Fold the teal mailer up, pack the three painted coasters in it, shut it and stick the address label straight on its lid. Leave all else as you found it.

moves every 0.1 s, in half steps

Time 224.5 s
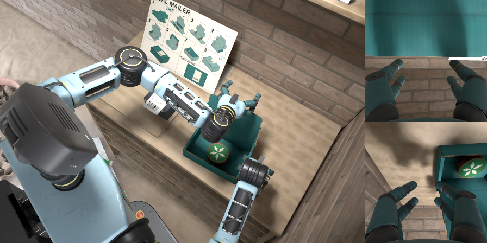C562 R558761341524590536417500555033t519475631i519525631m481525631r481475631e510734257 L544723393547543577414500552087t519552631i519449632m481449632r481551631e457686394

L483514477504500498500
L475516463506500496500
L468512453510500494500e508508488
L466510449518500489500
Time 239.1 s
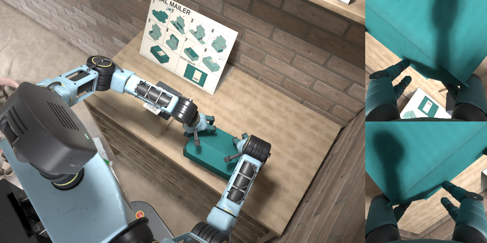C562 R552770361502594535462469587058t519462632i519536631m481538631r481462631e512730277 L513772385530594517405531494060t518538631i519462631m481462631r481538631e427709406

R514464506496488496500i500503500
R502478512494484494500t499495499i500508500m500505500r500495500
R495488518492480492500i500508500 Lt501500500
R491494520492480492500t500494499i500509500m500506500r500494500 Li500502499
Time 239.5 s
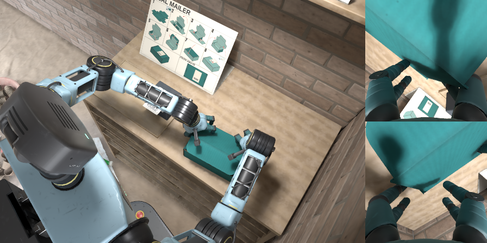C562 R553766363502595532455472585067t518457631i519541631m481542631r481458631e515727280 L513772385530594517405531493060t518538631i519462631m481462631r481538631e427709406

R489496520492480492500t500496500
R489498520492480494500t500494500i500507500m500506500r500494500
R487498520492480494500 L498500498
R489496520492480494500t500495500i500506500m500506500r500494500 Lt499500500i500502500
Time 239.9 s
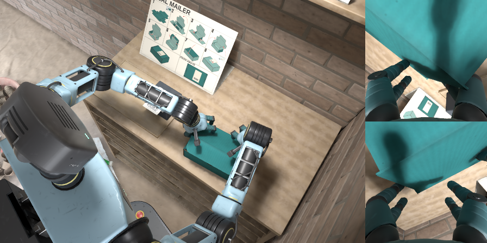C562 R552766367502596527444478580081t518451631i519548631m481548631r481452631e516724284 L513772385530594517405531493060t519538631i519462630m481462631r481538631e427709406

R489498520492480492500
R487498520492478492500t500495500i500506500m500506500r500494500
R487498520492478492500
R487498520492480492500t500494500i500506500m500506500r500494500 Li500502501
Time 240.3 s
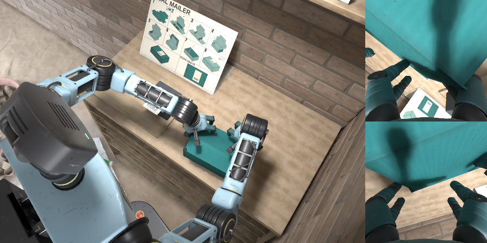C562 R550766370503597523434485573092t518446631i519554631m481553631r481447631e516721289 L513772385530594517405531493061t518538631i519462630m481462631r481538631e427709406

R487498520492480494500t500495500
R489498520492480494500t500493500i500506500m500506500r500494500
R489498520492480494500t500496500i500504500
R489498520492480492500t500496500i500505500m500506500r500494500 Li500503500
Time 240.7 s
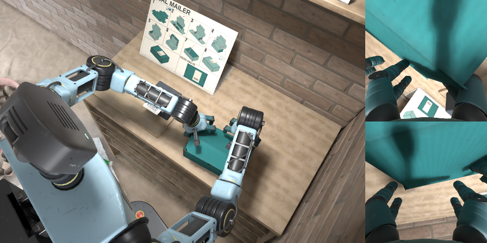C562 R548766374504598518425491566105t518438631i519560631m481559631r481440631e516717294 L513772385530594517405532493061t518538631i519461631m481462631r481538631e427709406

R489498518492480492500r500496500
R487500518492480492500t500496500i500505500m500505500r500495500 Lt501499500
R484504514492480492500
R482512507492482494500
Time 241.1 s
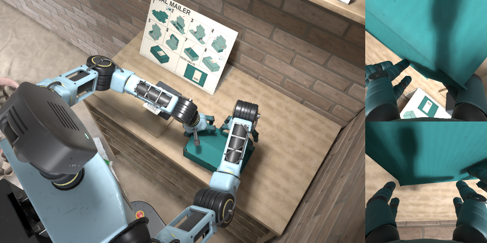C562 R546766378506599514418497557112t518434631i519565631m481565631r481435631e515714298 L513772385530594517405532493061t519538631i519462631m481462631r481538631e427709406

R484524495
R486524486498494498500 L496490502i500503500
R492518486 L488470512e492482514
L482452515506504502500t500501500i500501500m500498500r500502500e491472520
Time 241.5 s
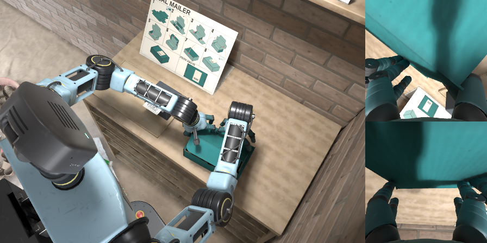C562 R544770377507599512415500552112t518434631i519566631m481566631r481434631e514715298 L513770386530594517405531494060t519538631i519462631m481462631r481538631e426709406

L482440505512512504500t499502500i500499500
L486442486520520507500t499505500i500494500m500495500r500504500
L493450468526526511500
Rt501501501 L499460456530528513500t500505500i500493500m500494500r500505500
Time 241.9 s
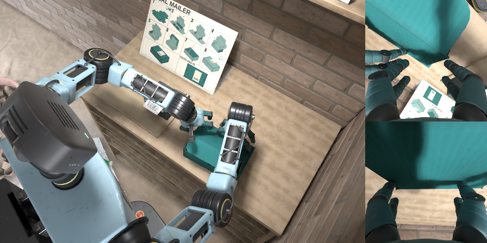C562 R544770377507599512415500552112t518434631i519566631m481566631r481434631e514716298 L510761385529593523404529505066t518542631i519459631m481459631r481541631e427704409

L500464452532530513500r500504500
L500466450532530513500t500505500i500494500m500495500r500506500
L500466450532530513500
L500468450532530513500t500505500i500494500m500494500r500506500
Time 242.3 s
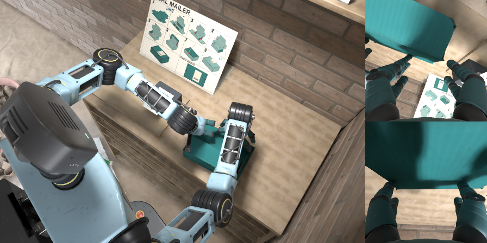C562 R544770377507599512415500552112t519434631i519566631m481566631r481434631e514716298 L510755378528589535405519526077t518547631i519454631m481454631r481546631e435702406

L500470450530530511500t500504500
Rt500501500 L500476450530528511500t500505500i500495500m500494500r500505500
L500480452528524509500i500496500r500504500
R498502496 L502490450524520507500t500505500i500495500m500495500r500505500
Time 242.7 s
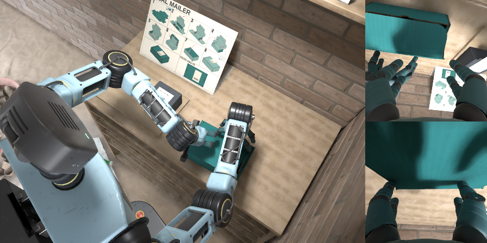C562 R544770377507599512415500552112t519434631i519566631m481566631r481434631e514716298 L510751370529584546411507544087t518552631i519448631m481448631r481552631e444700401

L502498452520516503500r500504500
Ri500499501 L504508452518512501500t500505500i500494500m500495500r500506500
L502518452514506500500m500496500
L504526452512504498500t500505500i500494500m500494500r500506500
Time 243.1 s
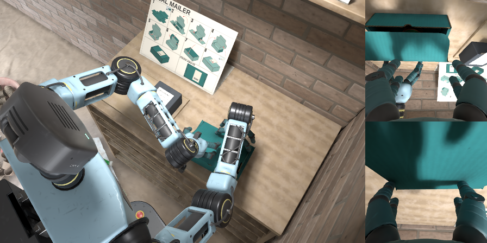C562 R544770377507599512415500552112t519434631i519566631m481566631r481434631e514716298 L511752362532579553414500551099t518557631i519443631m481443631r481557631e450700395

L504530452510502496500
L505532454510500494500t500505500i500495500m500495500r500505500
L504534452508500494500e525516455
Ri500498500 L504534452508500494500t500505500i500495500m500495500r500505500
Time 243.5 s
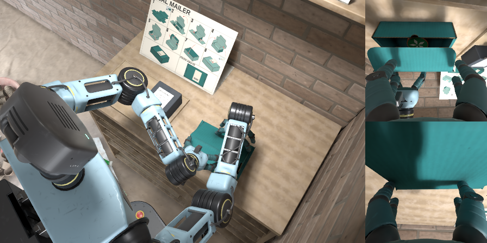C562 R544770377507599512415500552112t519434631i519566631m481566631r481434631e514716298 L512757355534575557414499551110t518563631i519437631m481438631r481563631e455704387

L504534452508502494500
L505528460508502494500r500502500
L503516474
L500508488502500498500
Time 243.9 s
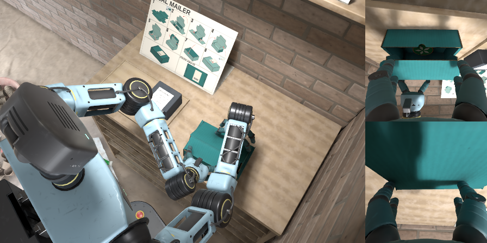C562 R544770377507599512415500552112t519434631i519566631m481566631r481434631e514716298 L514762348536571560415500552112t518566631i519434631m481434631r481566631e458706380

hold
hold
hold
L502516504
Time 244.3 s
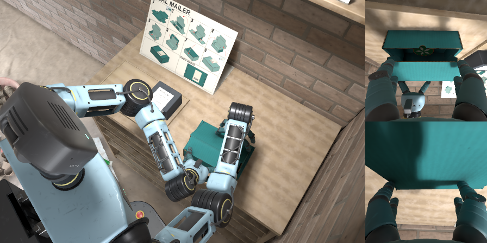C562 R544770377507599512415500552112t519434631i519566631m481566631r481434631e514716298 L514762348537571560414500552112t518566631i519433631m481434631r481566631e458707380

R498502494i500498501 L504532512
L509544518
R496502494 L511546520
R496502494 L513542526
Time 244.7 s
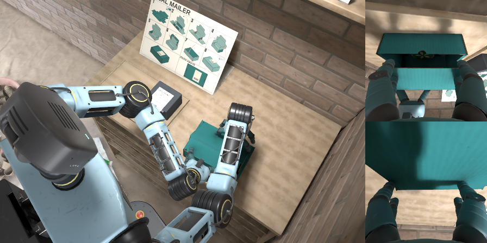C562 R544770376507599512415500552112t519434631i519566631m481566631r481434631e514716297 L515769351536571561414500552112t518566631i519434631m481434631r481566631e457708379

R496502492 L515536528
R496506492 L511534524
R496510490 L504534512
R494514490i500498501 L498534502m500501501
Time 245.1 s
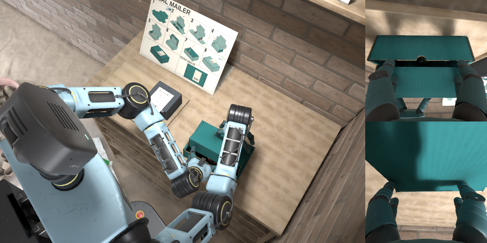C562 R543771375507599512415500552112t518434631i519566631m481566631r481434631e514717297 L517775354537571561414500552112t518566631i519434631m481433631r481566631e456710379

R494514488 L496534494
R494514490 L494532490
R494516490 L492528488
R494516490 L487514482
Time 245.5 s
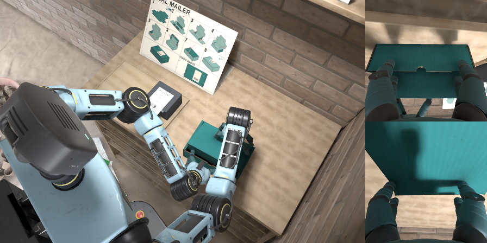C562 R543773374507599512415500552112t518434631i519566631m481566631r481434631e514718295 L516781352537571561414500552112t518566631i519434631m481433631r481566631e455713377

R494518490 L485498478e506498492
R494520490 L485486474m500502500
R494520492 L483480475
R496518494 L483480473m500500499
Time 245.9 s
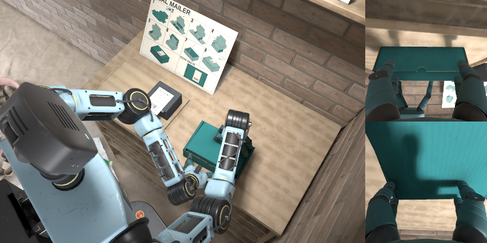C562 R542776373507599512415500552112t518434631i519566631m481566631r481434631e513719294 L514779348537571560415500552112t518566631i519434631m481435631r481566631e456713376

R496518494t501500500 L483480473m500499500
R496518494 L483480473
R496518494 L485482474m500499500
Ri500497501 L489486482
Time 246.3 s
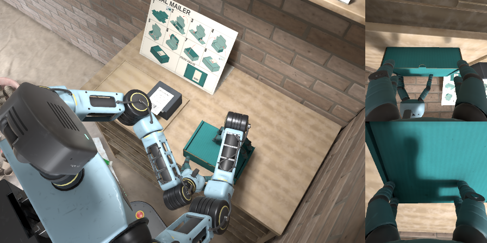C562 R542778373507599512415500552112t519434631i519566631m481566631r481434631e513720294 L511776344537571560415500552112t518566631i519434631m481434631r481566631e456713374

L494492490
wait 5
L500500498
Rt500501501
hold
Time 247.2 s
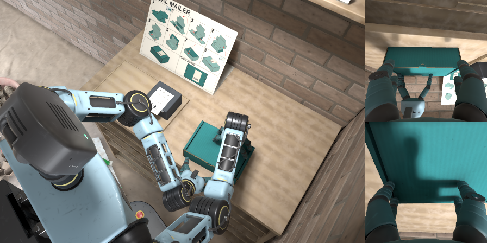C562 R542778373507599512415500552112t519434631i519566631m481566631r481434631e513720294 L511775343537571560414500552112t518566631i519434631m481434631r481566631e456713374

L500500500
hold
hold
R510486488500500502500t501502500 L483496517496492490500t500497501i500504501m500504501r500496501
R523468475500500504500 L465494531491486480500t500491503i500514504m500513504r500486504
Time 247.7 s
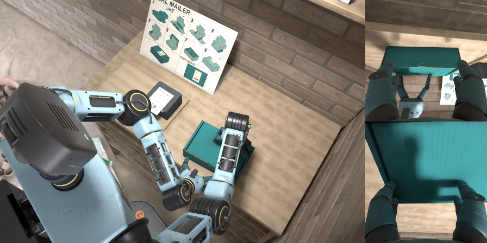C562 R542778372506599511415499552112t519436632i519565631m481566631r481434631e513720294 L510775345537571560413503550112t518565632i519435632m481435631r481565631e456713374

R543466459500500510500 L451492544489480474500t500495500i500505500m500505500r500495500
R552476444499498516500t500499500i500501500 L447492548489478470500r500497499
R558492432499498520500 L448492550489478470500t500500498i500498498m500499498r500501498
R562502428499498524500t499499500i500502499 L448494550489478470500t500498499i500501499m500501499r500498499e454502557
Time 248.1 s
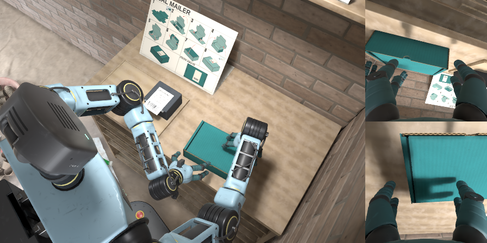C562 R551774363497599511415492552112t519435632i519565632m481566631r481434631e518720289 L502774353542568560410521539104t518560631i519440632m481440632r481559631e449714385

R564504426499500524500 L448494550489478470500t500496499i500503499m500503499r500496499e452500554
R562504430499500524500 L448492550489476470500t500495500m500504500e450498552
R550502442499500518500 L448492550489476470500t500495500i500503500m500504500r500496500e445500548
R535502457498498514500 L448492550487478470500t500495500i500504500m500505500r500495500e443500546
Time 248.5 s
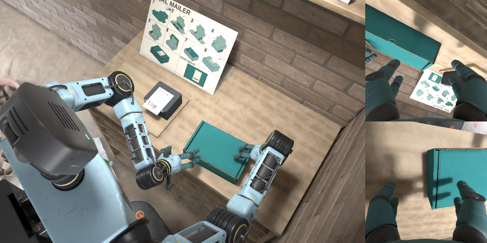C562 R561775352484598511416481551112t518434631i519566631m481566631r481434631e523717285 L494772361545565561411539525095t518554631i519443631m481444631r481554631e440714393

R517500475 L446492550489478470500t500495500i500505500r500494500e441498544
L446492550489478470500t500495500i500510500m500504500e439496542
R500500496500500500500 L448494550489478470500t500495500i500504500m500504500r500495500e439494538
L448494550489478470500t500495500i500504500m500504500r500495500e437492536
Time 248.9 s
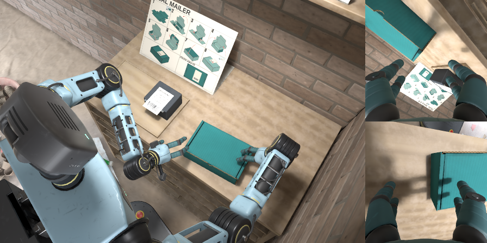C562 R562775350482598511416479551112t518434631i519566631m481566631r481434631e524716284 L485771370549562562417555511082t518548631i519450631m481449631r481549631e430714401

L447494548489478470500t500495500i500504500m500504500r500494500e435492534
L447492548487478470500t500495500m500504500r500495500e433490530
L447492548487476470500t500495500i500504500m500505500r500495500e433488530
L448492550489476470500t500495500i500504500m500510500r500495500e433484526
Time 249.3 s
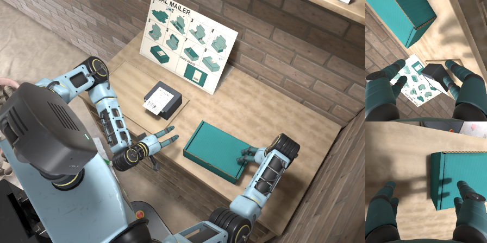C562 R562775350482598511416479551112t518434631i519566631m481566631r481434631e524716284 L477770378551558563427568495072t518542631i519454631m481454631r481543631e419712407

L448494550489478470500t500495500i500504500m500505500r500495500e433482524
L449492548489478470500t500495500i500510500m500505500r500495500e433480520
L449494548489478470500t500495500i500504500m500505500r500495500e433478518
L447492548489478470500t500495500i500509500r500495500e432476514
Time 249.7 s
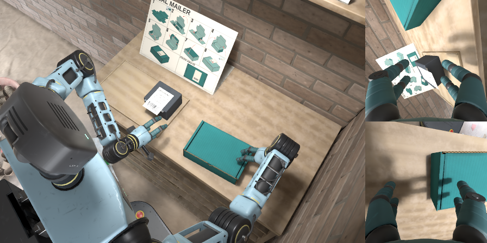C562 R562775350482598511416479551112t518434631i519566631m481566631r481434631e524716284 L468769387552554566441579482059t518536631i519461631m481461631r481538631e407709411

L447494548489478470500t500495500i500505500m500505500r500495500e432474512
L447492548489478470500t500495500m500505500r500495500e432472510
L449494548489478470500t500496500i500505500m500505500r500495500e436472506
L451494546491478470500t500495500i500505500m500505500r500495500
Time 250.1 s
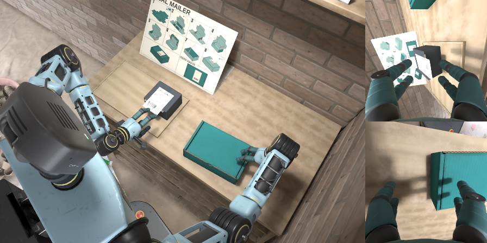C562 R562775350482598511416479551112t518434631i519566631m481566631r481434631e524716284 L460768395552550569459586469048t518531631i519466631m481466631r481532631e396704413

L461502541495482472500t500496500i500505500m500505500r500495500
L471510535501486474500t500495500i500505500m500505500r500495500
L483520527509492476500t500495500i500506500m500505500r500495500
L493528520515494480500t500495500i500506500m500505500r500495500e499532484
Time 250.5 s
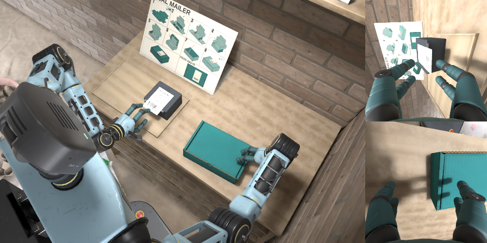C562 R562775350482598511416479551112t518434631i519566631m481566631r481434631e524716284 L455769401554541573475591468037t518525631i519472632m481471631r481527631e390703412

L500536514519498481500t500495500i500506500m500506500r500495500
L504538512519498483500i500506500m500506500r500495500
L502530506518500487500m500506500r500496500
L502520502512500492500t500495499i500508498m500508498r500493498
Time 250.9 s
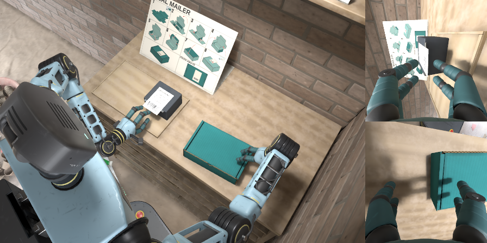C562 R562775350482598511416479551112t518434631i519566631m481566631r481434631e524716284 L456775403556528578484596477026t518521631i519478631m481478631r481522631e392710409

Lt500491497i500513495m500513496r500487496
Lt500501500i500500499m500501500r500499500
L500500498t500503501i500496501r500503501
Lr500506502
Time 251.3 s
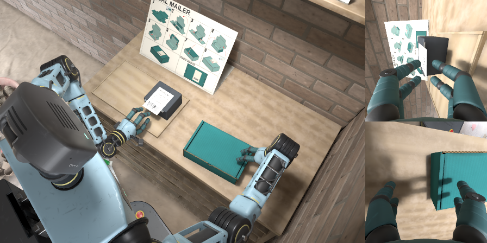C562 R562775350482598511416479551112t518434631i519566631m481566631r481434631e524716284 L456776404557526578485597479022t518519631i519481630m481482631r481518630e393711408

hold
Lt500501500
R498504496 L504502506
R498512496 L513506518
R498522496 L519508525t500499500i500501500
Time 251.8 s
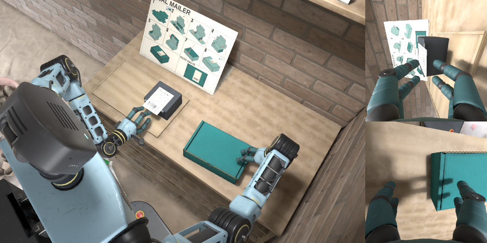C562 R562776350482598511416479551112t518434631i519566631m481566631r481434631e524716284 L457776405557526578485597479025t518521631i519479631m481480631r481520631e393711408

R500528498 L521504527
R500530498 L519502525t500498499i500503499m500504499r500497499
R500528498 L517500525t500495499i500509498m500509498r500491498
R498522498 L515498520t500499500i500502500m500503500r500498500
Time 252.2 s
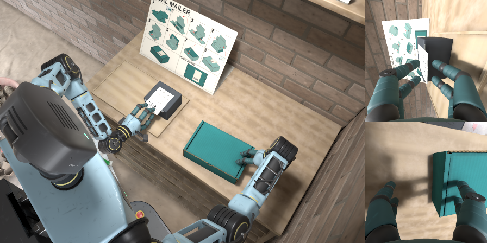C562 R562781350482598511416479551112t518434631i519566631m481566631r481434631e524715286 L461777409557526578485597479020t518518630i519482630m481483630r481518630e394710409

L508498512t500496499i500506498m500506498r500494498
Lt500502501i500496501m500496501r500504501
hold
Lt500497501i500502501m500502501r500499501
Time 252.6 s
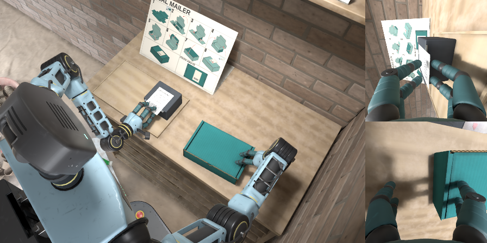C562 R562782350482598511417479551112t518434631i519566631m481567630r481434631e523715286 L462777411557526578485597479018t518518631i519483630m481484630r481517630e394710409

R498502498m500499501 Li500503501m500503501r500497501
Lt500495500m500504500
Lt500495500i500504500m500505500r500496500
Ri500499501m500498501 Lt500495500i500505500m500505500r500496500
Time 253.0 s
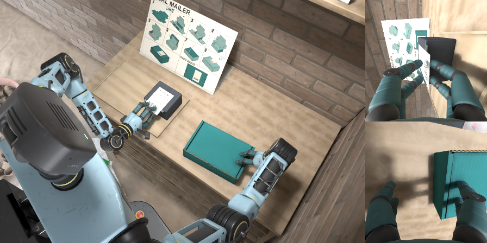C562 R562782350482598511417478551112t518434631i519566631m481567631r481434631e523715286 L462777411557526578485597479010t518513631i519486631m481487631r481514631e394710409

Lt500495500i500505500m500505500r500495500
Lt500495500i500505500m500505500
Lt500495500i500505500m500505500r500496500
Li500505500m500504500r500496500
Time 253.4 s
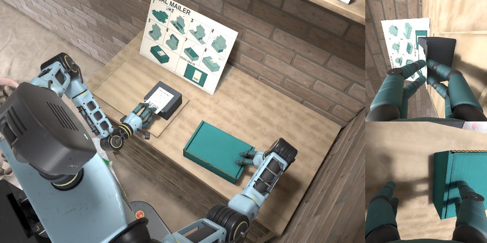C562 R562782350482598511417478551112t518434631i519566631m481567631r481434631e523715286 L462777411557526578485597479000t518507631i519491631m481493631r481509631e394710409

Rm500497501 Lt500499500i500499500m500500499r500496500
Lt500495498i500507497m500507497r500494498
R498502498 Lt500485492i500521488m500522488r500481489
Lt500477486i500533477m500533477r500470479
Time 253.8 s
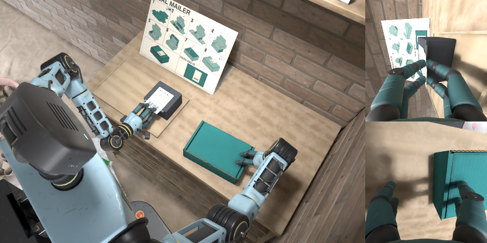C562 R562782350482598511417478551112t518434631i519566631m481566631r481434631e523715286 L462777411557526578485597479000t518505631i519493631m481494631r481506631e394710409

Lt500475484i500535474m500536473r500467475
Lt500476484r500468476
Lm500534474
hold
Rm500497502
L498498498
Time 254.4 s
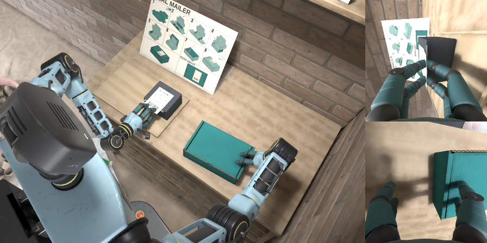C562 R562782350482598511417478551112t518434631i519566631m481567631r481434631e523715286 L462777411557526578485597479000t518504630i519494630m481495630r481505630e394710409

Ri500498500m500496502 L500486500496500502500
L502474500492500504500
Rm500496501 L502462502490500506500
L504458504490500506500e483464517
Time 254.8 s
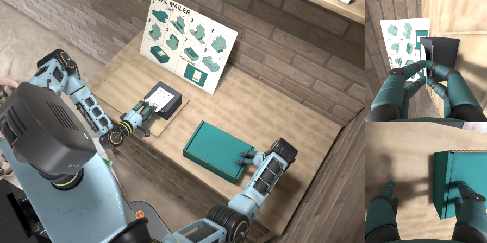C562 R562782350481598511417478551112t518434631i519565631m481566631r481434631e523715286 L462773412556531577482595475000t518504630i519494630m481495630r481505630e392707411

Ri500499500m500496501 L504454508488500508500e481456519
L508450510486500510500
L514444510482500513500
L524442501480500513500
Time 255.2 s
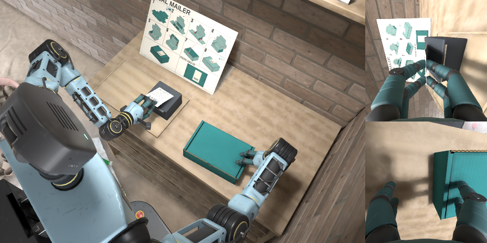C562 R562782350481598511417478551112t518434631i519565631m481566631r481434631e523716286 L464765413553541574476591467000t518504630i519494630m481495630r481505630e388699413

L547454478484500511500
L571472452492498506500
Ri500500501 L590488431e604550497
L596496423500496500500e622558486
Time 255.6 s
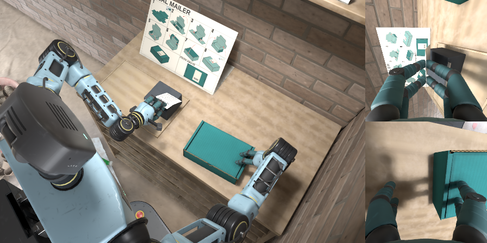C562 R562782350482598511417478551112t518434631i519566631m481566631r481434631e523716286 L475761406551547572473588462000t518504630i519494630m481495630r481505630e395701414

L597498419e623556476
L597498417500496500500e619554464
L597498417e615550454
L595498417498498500500e610544446
